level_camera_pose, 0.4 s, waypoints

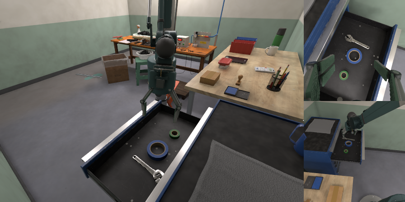R 25 446 528, -9 94 -32, -96 0 27, 138. Camera 661, -1 56 83, 100 2 0
R506612382491594468404500527138

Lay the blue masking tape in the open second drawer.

R507610382491594468404500527138
